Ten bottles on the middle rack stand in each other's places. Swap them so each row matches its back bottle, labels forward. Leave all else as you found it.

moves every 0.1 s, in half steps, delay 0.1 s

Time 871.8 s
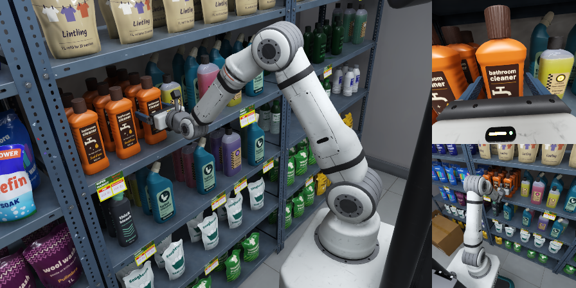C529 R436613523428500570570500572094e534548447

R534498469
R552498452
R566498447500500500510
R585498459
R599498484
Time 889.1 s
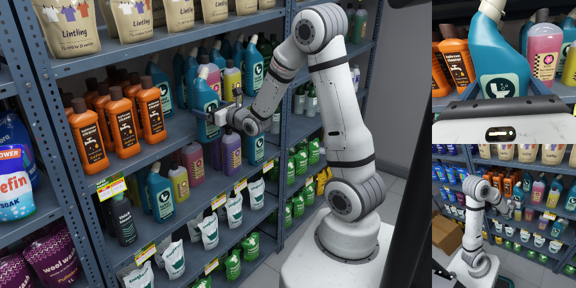C529 R481613533428500570570500572098e558540447

R425470566
R427488568
R431496568
R433498568
R437500563
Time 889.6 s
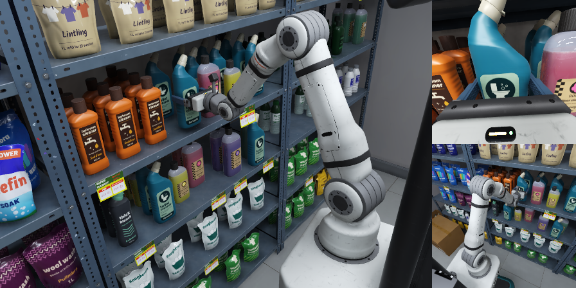C529 R464609549428500570570500572098e550544454

R442498557
R454496546
R465496535
R476504526
R483508517
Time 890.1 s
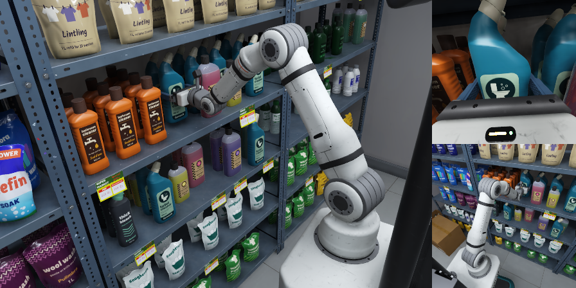C529 R450609561428500570570500572098e541552464

R493512509
R498510502
R502506500
hold
hold
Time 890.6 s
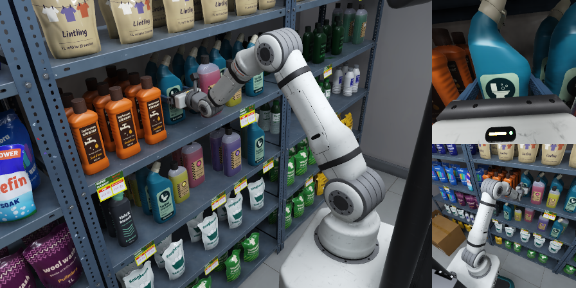C529 R449612563428500570570500572098e538556467

R502502500500500500512
hold
hold
hold
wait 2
R502500498
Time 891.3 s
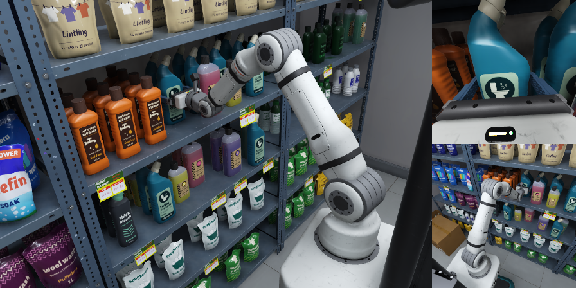C529 R449612563428500570570500572110e538556467

hold
hold
hold
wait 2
R517498485
R535498467
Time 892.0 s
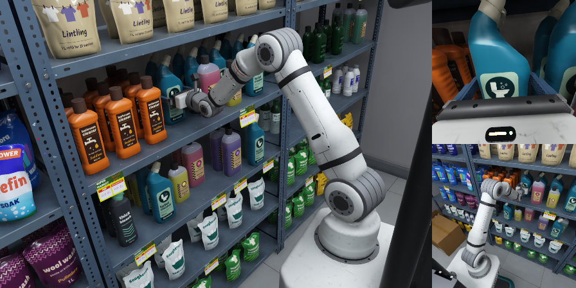C529 R450613562428500570570500572110e539555466

R554496447
R565498437
R569500432
R571498430
R575498434
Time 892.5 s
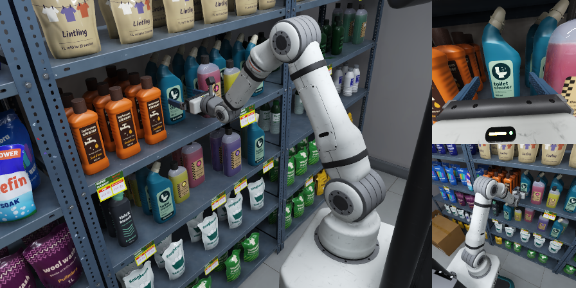C529 R466612546428500570570500572110e549546456

R582498441
R594498470
R603498504
R600500542
R588500567
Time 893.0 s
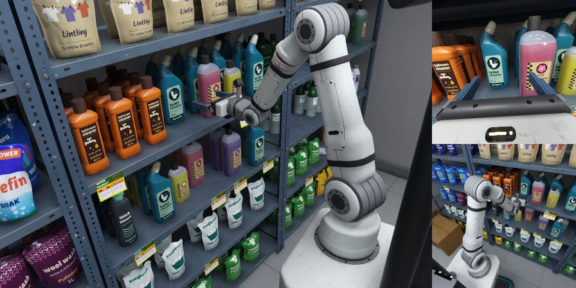C529 R490612542428500570570500572110e561540451

R570500575
R554500568
R530500554
R511500539
R502500522
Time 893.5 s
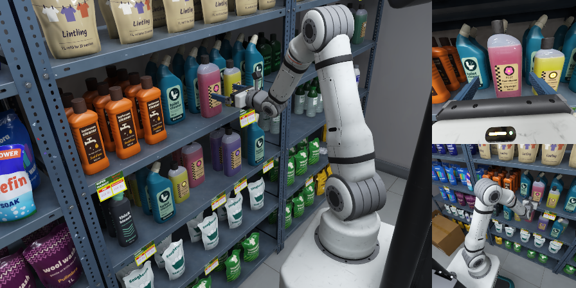C529 R502612557428500570570500572110e565542458

R501498508
hold
hold
hold
R500500500
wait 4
R500500502
hold
R500502500
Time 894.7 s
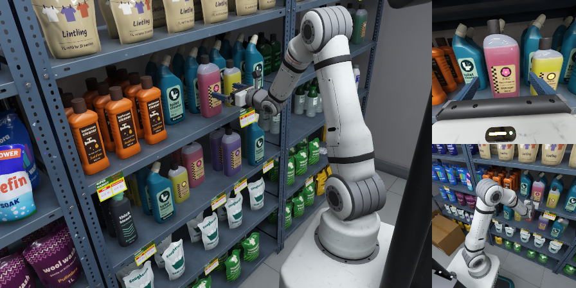C529 R502612559428500570570500572110e565543460

hold
hold
R485498511
R472500524
R461502533
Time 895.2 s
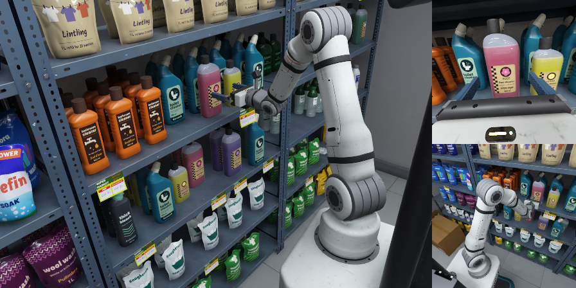C529 R501612560428500570570500572110e564544461

R457500538
R459498539
R461500537
R469500533
R474500526
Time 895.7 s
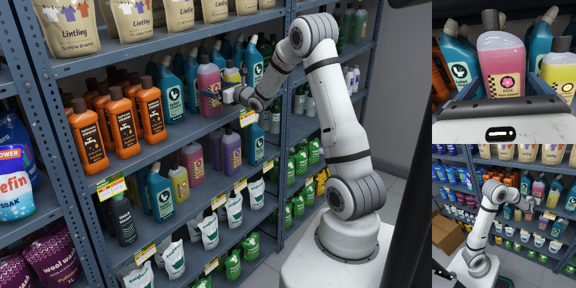C529 R490613570428500570570500572110e558549468

R480498520
R485500513
R493500507
hold
hold
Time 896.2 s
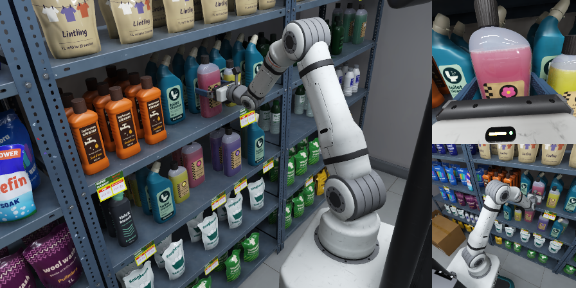C529 R486613574428500570570500572110e556551471

R502498500500500500460
R500498500500500500460
R500500500500500500460
R500500500500500500460
R500498500500500500490
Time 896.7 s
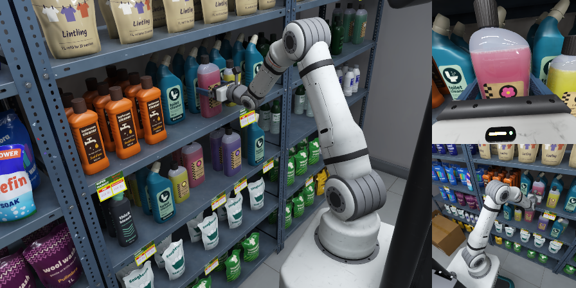C529 R486612574428500570570500572097e556551470

R500488500500500500490
R500478500500500500490
R500476500500500500490
R502482498502500502500
R502488498
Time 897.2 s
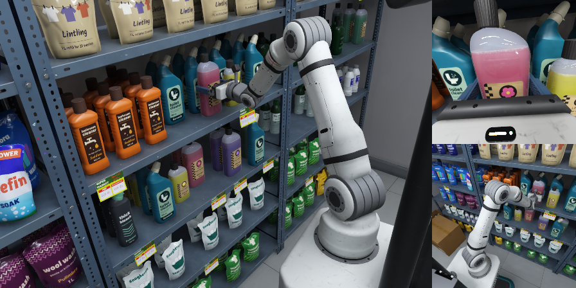C529 R486610574428501570570500572096e557550469

hold
hold
hold
hold
hold
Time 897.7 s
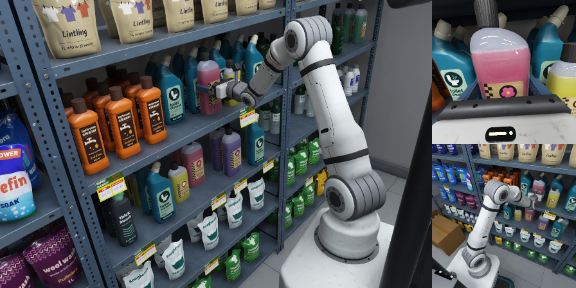C529 R486610575428500570570500572096e557550469

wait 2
R502494498
hold
R502494496
hold
R502494498
R504494496
R519494482
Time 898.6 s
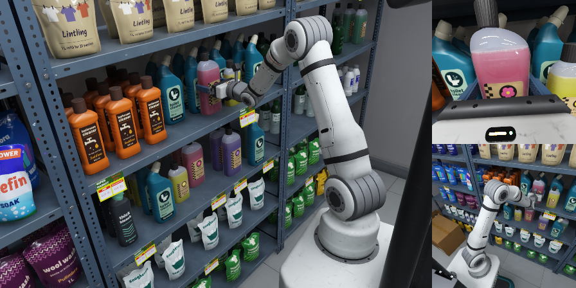C529 R486609574428500570570500572096e557549469

R535494465
R554492447
R565496435
R572508426
R570526424
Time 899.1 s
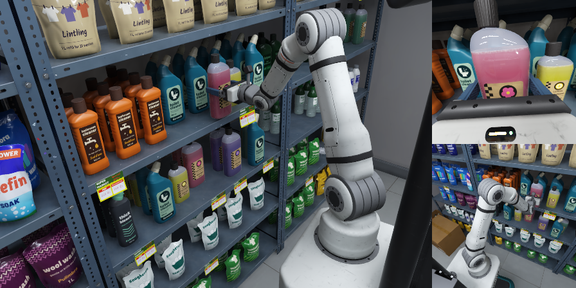C529 R500610561428500570570500572096e564543460

R551556434
R528584448
R507606465
R496612476
R488612479
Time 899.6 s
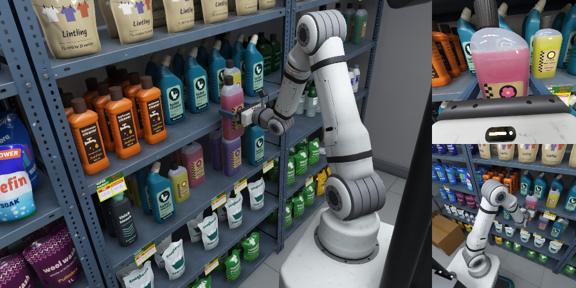C529 R506632549428500570570500572096e562549470

R486612481
R487610483
R487610483
R487610483
R486610481
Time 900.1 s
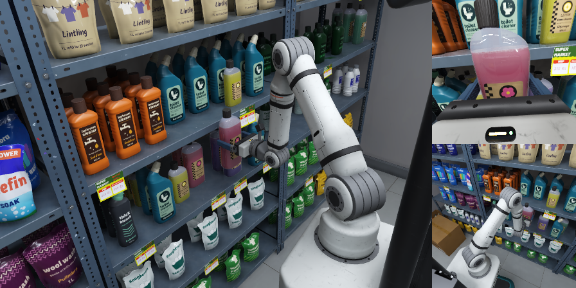C529 R503662545428500570570500572096e550571491

R485608485
R481606489
R470602498
R459594513
R441570539
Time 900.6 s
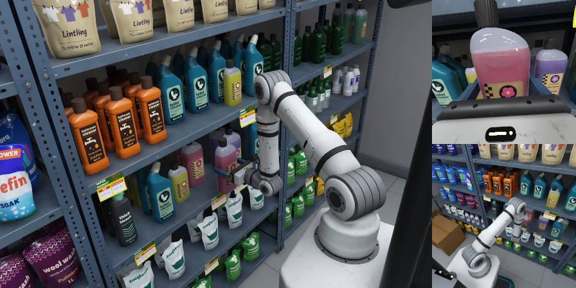C529 R495691544428500570570500572096e538598503

R430540558
R429512562
R440498557
R452492548
R463492539
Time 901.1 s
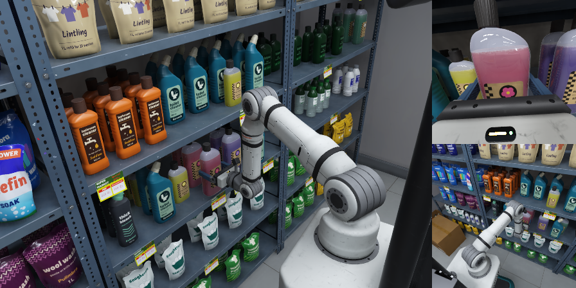C529 R479697559428500570570500572096e531606502

R472498526
R481502518
R493506511
R498506504
R502504500
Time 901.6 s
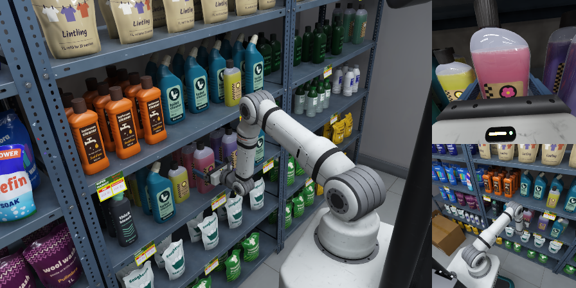C529 R474699563428500570570500572096e529609502

hold
hold
R502500500500500500514
hold
hold
hold
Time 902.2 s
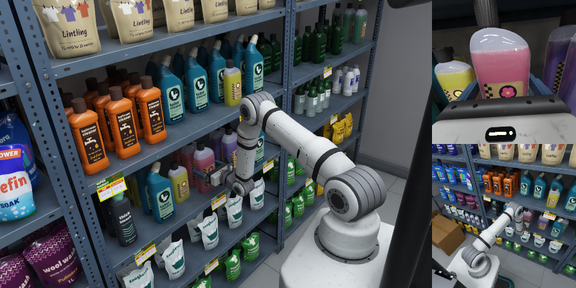C529 R474699563428500570570500572103e529610502

hold
R500500498
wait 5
R500500502
hold
hold
